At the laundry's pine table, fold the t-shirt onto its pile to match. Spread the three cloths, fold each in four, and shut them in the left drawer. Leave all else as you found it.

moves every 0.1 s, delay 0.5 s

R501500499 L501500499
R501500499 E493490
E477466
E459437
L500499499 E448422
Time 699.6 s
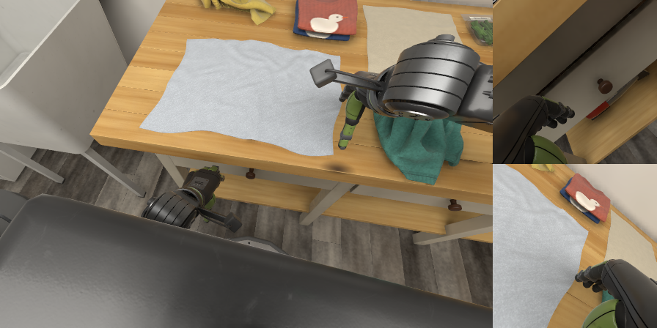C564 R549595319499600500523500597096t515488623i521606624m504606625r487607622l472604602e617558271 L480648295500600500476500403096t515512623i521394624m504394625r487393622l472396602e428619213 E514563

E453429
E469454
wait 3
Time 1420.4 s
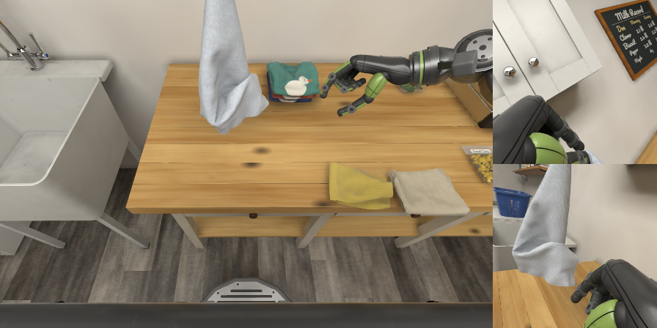C557 R546587343444581485434466567022t515521624i515572625m507544574r490540566l479539559e624566266 L486521358550576542456564437000t515461625i516447626m507455563r490457556l478458551e390531284 E500556

hold
hold
hold
hold
hold
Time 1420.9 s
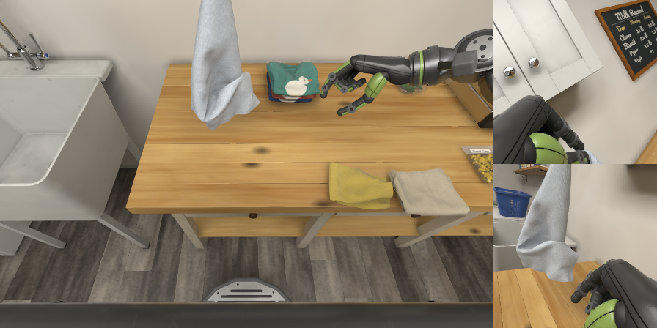C557 R546587343444581485434466567022t515521624i515572625m507544574r490540566l479539559e624566266 L486521358550576542456564437000t515461625i516447626m507455563r490457556l478458551e390531284 E500556

hold
hold
hold
hold
hold
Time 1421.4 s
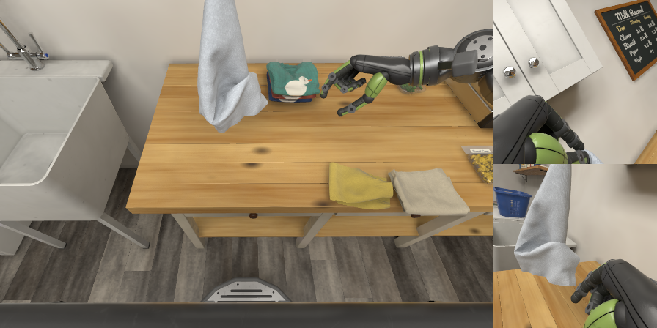C557 R546587343444581485434466567022t515521624i515572625m507544574r490540566l479539559e624566266 L486521358550576542456564437000t515461625i516447626m507455563r490457556l478458551e390531284 E500556

hold
hold
hold
hold
hold
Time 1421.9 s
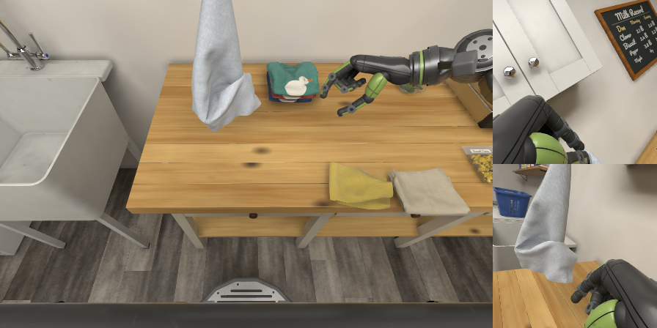C557 R546587343444581485434466567022t515521624i515572625m507544574r490540566l479539559e624566266 L486521358550576542456564437000t515461625i516447626m507455563r490457556l478458551e390531284 E500556

hold
hold
hold
hold
hold
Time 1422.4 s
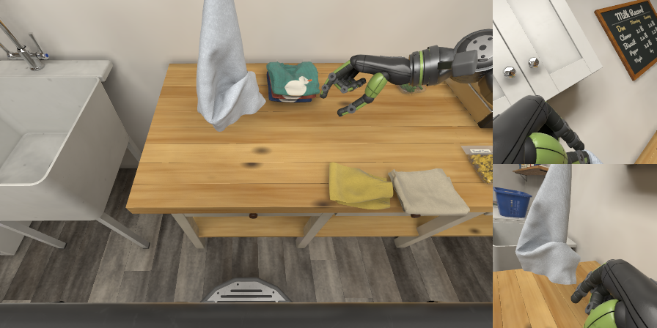C557 R546587343444581485434466567022t515521624i515572625m507544574r490540566l479539559e624566266 L486521358550576542456564437000t515461625i516447626m507455563r490457556l478458551e390531284 E500556

hold
hold
hold
hold
hold
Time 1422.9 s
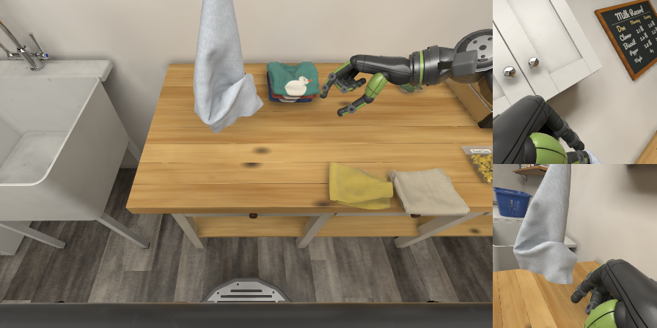C557 R546587343444581485434466567022t515521624i515572625m507544574r490540566l479539559e624566266 L486521358550576542456564437000t515461625i516447626m507455563r490457556l478458551e390531284 E500556

hold
hold
hold
hold
hold
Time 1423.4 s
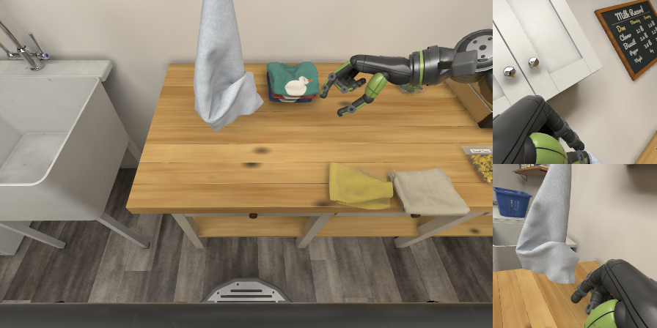C557 R546587343444581485434466567022t515521624i515572625m507544574r490540566l479539559e624566266 L486521358550576542456564437000t515461625i516447626m507455563r490457556l478458551e390531284 E500556

hold
hold
hold
hold
hold
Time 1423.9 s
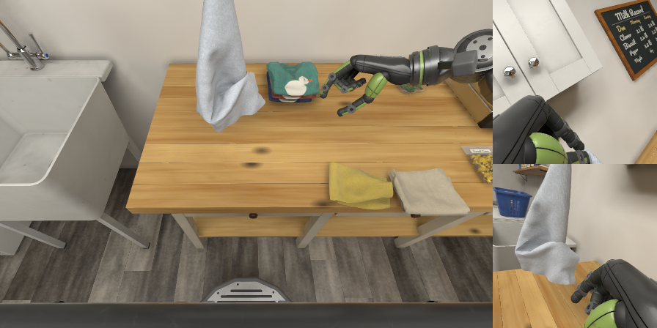C557 R546587343444581485434466567022t515521624i515572625m507544574r490540566l479539559e624566266 L486521358550576542456564437000t515461625i516447626m507455563r490457556l478458551e390531284 E500556

hold
hold
hold
hold
hold
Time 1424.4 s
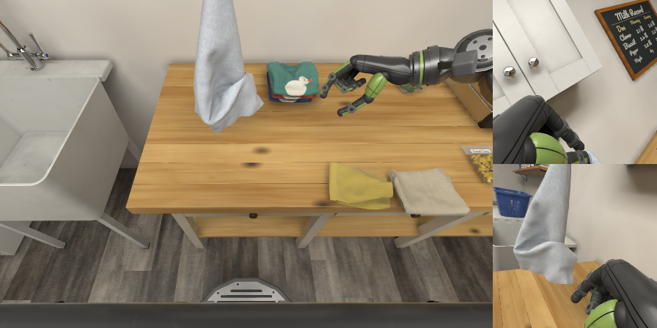C557 R546587343444581485434466567022t515521624i515572625m507544574r490540566l479539559e624566266 L486521358550576542456564437000t515461625i516447626m507455563r490457556l478458551e390531284 E500556

hold
hold
hold
hold
hold
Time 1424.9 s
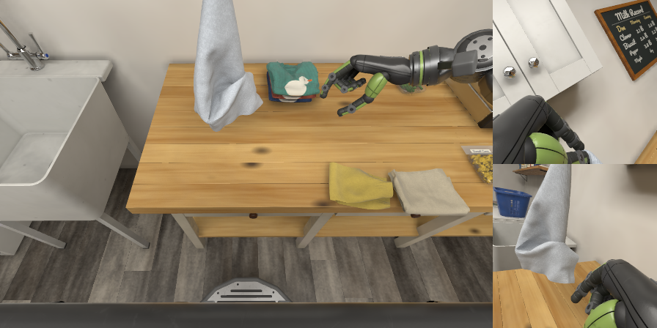C557 R546587343444581485434466567022t515521624i515572625m507544574r490540566l479539559e624566266 L486521358550576542456564437000t515461625i516447626m507455563r490457556l478458551e390531284 E500556

hold
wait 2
L499481498e509491505
L499474498
L500528498
L500597500
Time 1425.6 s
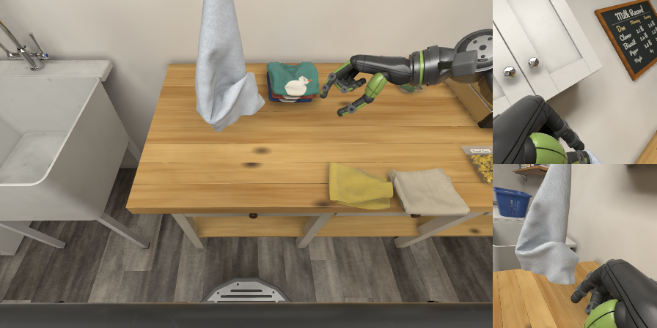C557 R546587343444581485434466567022t515521624i515572625m507544574r490540566l479539559e624566266 L486521358550576542456564437000t515461625i516447626m507455563r490457556l478458551e390531284 E500556

L499563499e491529501
L499457498e512478505
L501418495501500500500
L503504493
L501588498
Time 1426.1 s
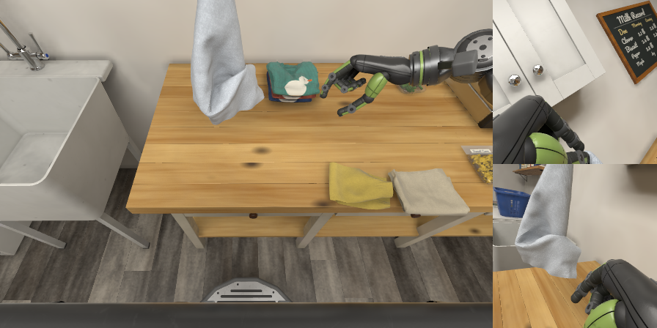C557 R546587343444581485434466567022t515521624i515572625m507544574r490540566l479539559e624566267 L486520358550576542456564437000t515461625i516447626m507455563r490457556l478458551e390530284 E500556

L498546500e495521502
L498454498e513475505
L501433494
L503471493
hold
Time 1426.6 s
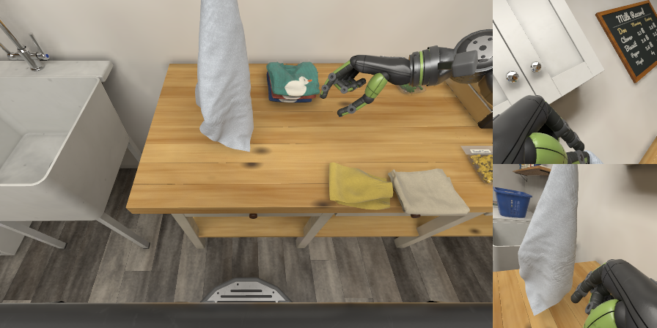C557 R546587343444581485434466566022t515521624i515572625m507544574r490540566l479539559e624566267 L486530358550576542456564437000t515461625i516447626m507455563r490457556l478458551e386538284 E500556

hold
hold
hold
hold
hold
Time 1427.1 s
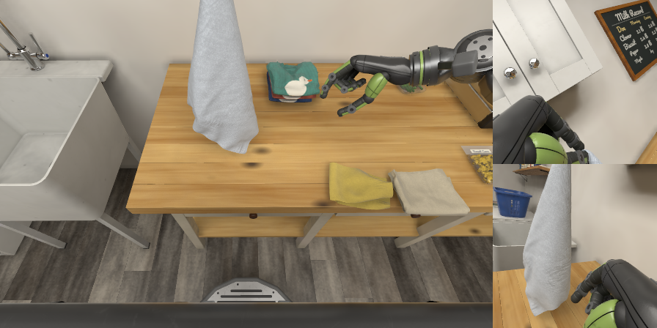C557 R546587342444581485434466567022t515521624i515572625m507544574r490540566l479539559e624566267 L486521358550576542456564437000t515461625i516447626m507455563r490457556l478458551e390529283 E500556

hold
hold
hold
L500501498
hold
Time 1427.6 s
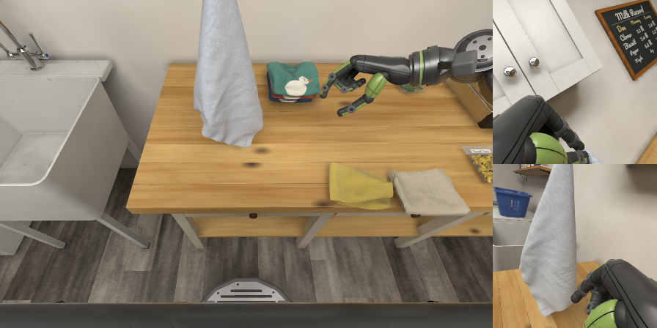C557 R546587343444581485434466567022t515521624i515572625m507544574r490540566l479539559e624566266 L486521358550576542456564437000t515461625i516447626m507455563r490457556l478458551e390530283 E500556

hold
hold
hold
hold
hold
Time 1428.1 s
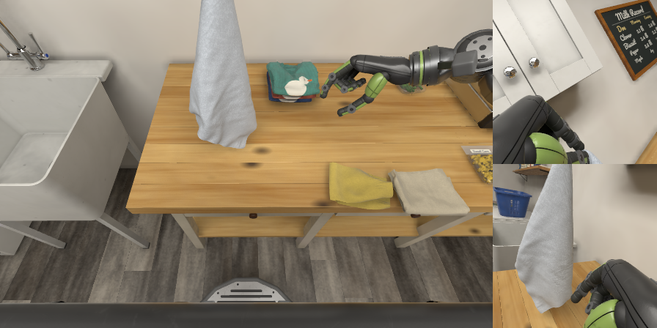C557 R546587343444581485434466567022t515521624i515572625m507544574r490540566l479539559e624566266 L486521358550576542456564437000t515461625i516447626m507455563r490457556l478458551e390530283 E500556

hold
hold
hold
hold
hold
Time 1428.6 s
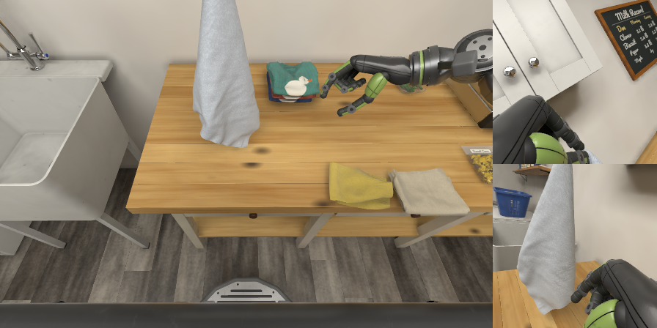C557 R546587343444581485434466567022t515521624i515572625m507544574r490540566l479539559e624566266 L486521358550576542456564437000t515461625i516447626m507455563r490457556l478458551e390530283 E500556

hold
hold
hold
hold
hold
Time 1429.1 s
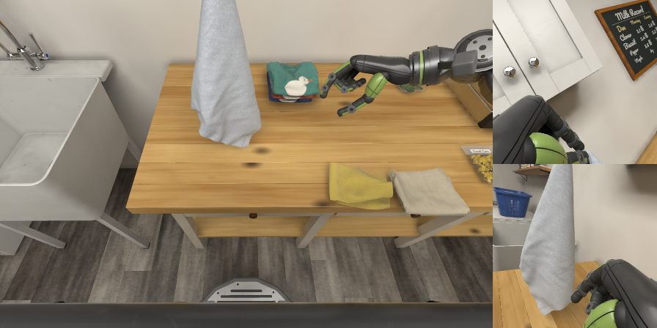C557 R546587343444581485434466567022t515521624i515572625m507544574r490540566l479539559e624566266 L486521358550576542456564437000t515461625i516447626m507455563r490457556l478458551e390530283 E500556

hold
hold
hold
hold
hold
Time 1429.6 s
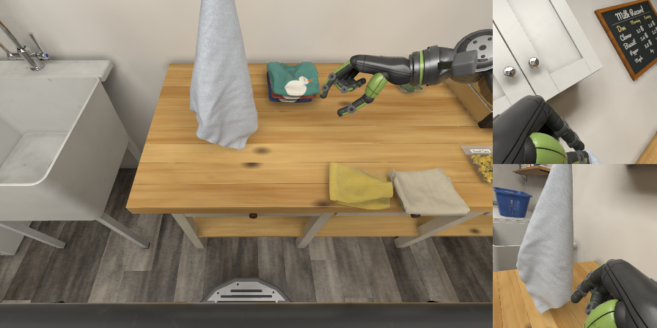C557 R546587343444581485434466567022t515521624i515572625m507544574r490540566l479539559e624566266 L486521358550576542456564437000t515461625i516447626m507455563r490457556l478458551e390530283 E500556

hold
hold
hold
hold
hold
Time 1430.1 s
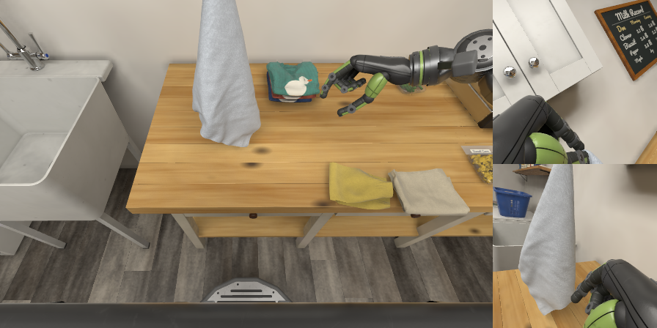C557 R546587343444581485434466567022t515521624i515572625m507544574r490540566l479539559e624566266 L486521358550576542456564437000t515461625i516447626m507455563r490457556l478458551e390530283 E500556

hold
hold
hold
hold
hold
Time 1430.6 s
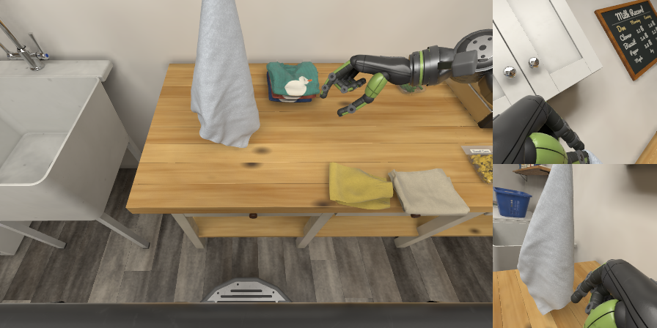C557 R546587343444581485434466567022t515521624i515572625m507544574r490540566l479539559e624566266 L486521358550576542456564437000t515461625i516447626m507455563r490457556l478458551e390530283 E500556

hold
hold
hold
hold
hold
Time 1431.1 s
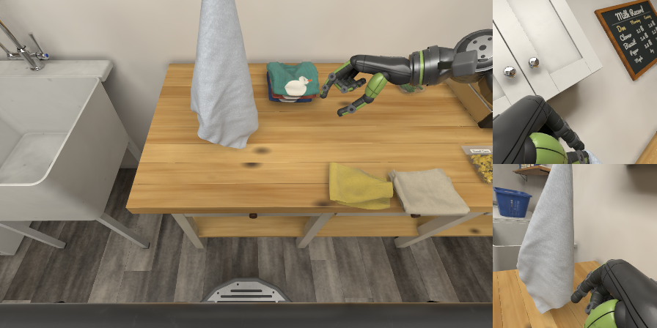C557 R546587343444581485434466567022t515521624i515572625m507544574r490540566l479539559e624566266 L486521358550576542456564437000t515461625i516447626m507455563r490457556l478458551e390530283 E500556

hold
hold
hold
hold
hold
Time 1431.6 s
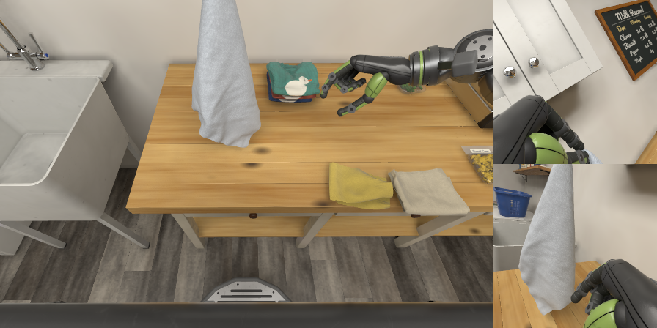C557 R546587343444581485434466567022t515521624i515572625m507544574r490540566l479539559e624566266 L486521358550576542456564437000t515461625i516447626m507455563r490457556l478458551e390530283 E500556

hold
hold
hold
hold
hold
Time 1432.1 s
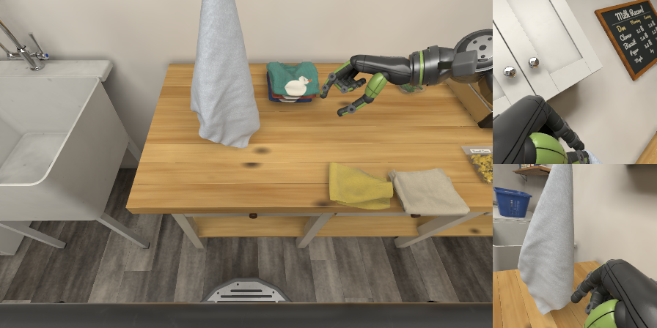C557 R546587343444581485434466567022t515521624i515572625m507544574r490540566l479539559e624566266 L486521358550576542456564437000t515461625i516447626m507455563r490457556l478458551e390530283 E500556

hold
hold
hold
hold
hold
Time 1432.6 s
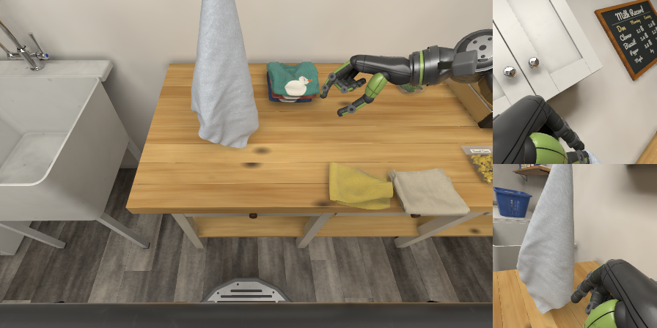C557 R546587343444581485434466567022t515521624i515572625m507544574r490540566l479539559e624566266 L486521358550576542456564437000t515461625i516447626m507455563r490457556l478458551e390530283 E500556

hold
hold
hold
hold
R499500498502499499500 L500500498500498500500
R499500496504499498500 L501500499500496500500
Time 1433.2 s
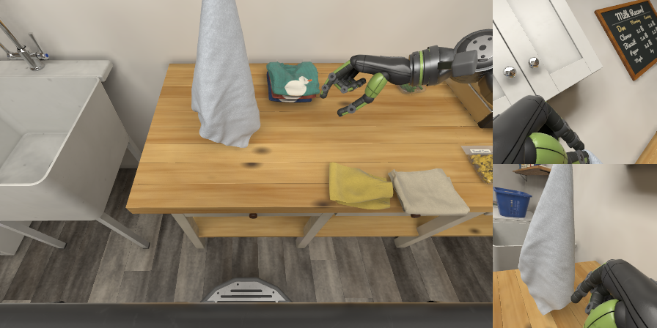C557 R546587343444581485434466567022t515521624i515572625m507544574r490540566l479539559e624566266 L486521358550576542456564437000t515461625i516447626m507455563r490457556l478458551e390530283 E500556

R499501494507499497500 L502501499500494500500
R499502493510498496500 L502501500500491500500
R497502491512498495500 L502500501501488500500
R496502491513498494500 L502501502501487500500
R496502491513497494500 L502501502501486500500
R496502491513497494500 L502500502500486500500
R495503490514497494500 L502500502500486500500
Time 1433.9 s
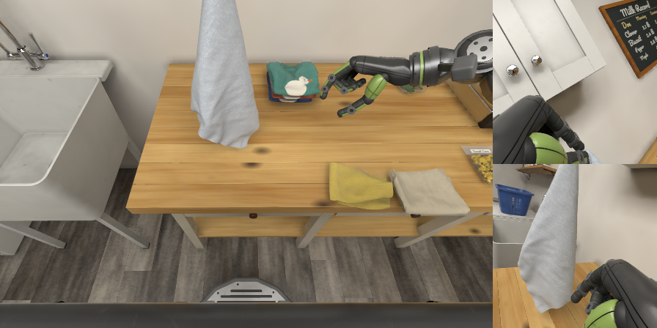C557 R546587342446583489432464564022t515521624i515572625m507544574r490540566l479539559e625566265 L486521358548576545460564435000t515461625i516447626m507455563r490457556l478458551e390529283 E500556

R495503490514497494500 L503500502501486500500
R494503490514497494500 L503500502501486500500e519492511
R494503491513498494500e500497501 L502500502501486500500
R494504491513498494500e500497501 L502500502501486500500
R494504491514497494500e500501500 L502500503501486500500
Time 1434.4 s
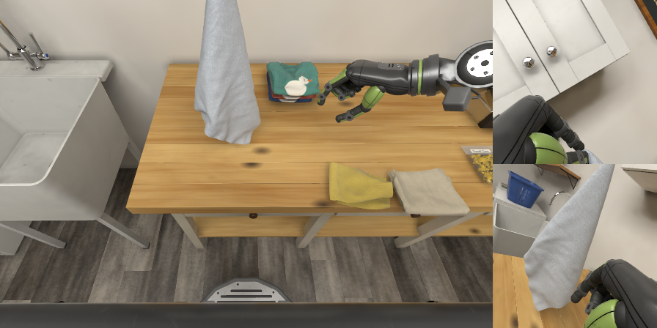C557 R544588339455589507425458551022t515521624i515572625m507544574r490540566l479539559e627565261 L487521361536575556476565428000t515461625i516447626m507455563r490457556l478458551e395525286 E500556

R494505491514497494500 L502500503500487500500
R493505491513498494500 L502501503500487500500
R493504491513498493500 L502501503501486500500
R492505490513498494500 L502501503501486500500
R491505490513497494500 L502500503501487500500
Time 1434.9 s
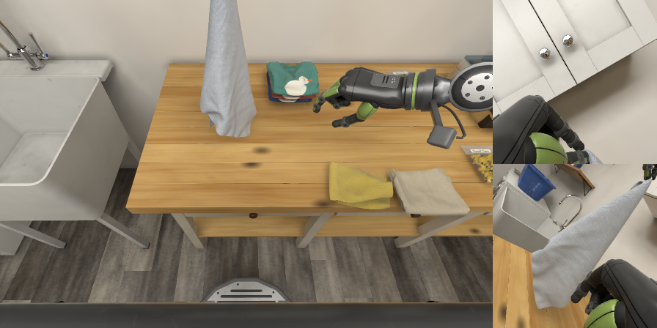C557 R542590335465589528418456537022t515521624i515572625m507544574r490540566l479539559e629562256 L488521363521574564495566425000t515461625i516447626m507455563r490457556l478458551e403520290 E500556

R489506490513497494500 L503500504501487500500
R488506490514498494500 L502501504500487500500e528496508
R487506490514498494500 L502501505500487499500e528496507
R485506490514497493500 L502501504501486500500
R484506490514497493500 L502501504501486500500
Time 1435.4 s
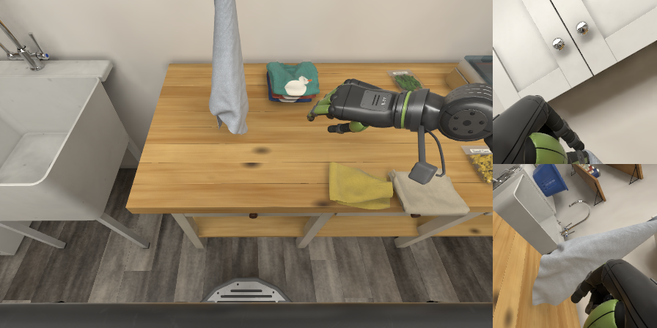C557 R539592332473583548412459522022t515521624i515572625m507544574r490540566l479539559e630562253 L488521366504573568514567427000t515461625i516447626m507455563r490457556l478458551e415516294 E500556

R484506491514497494500 L502501504501487500500
R484506492514498494500 L502502504501487500500
R483507492514498493500 L502502504501487500500
R482507493514497493500 L501502503500487500500
R483507495514497494500 L500502502500487500500
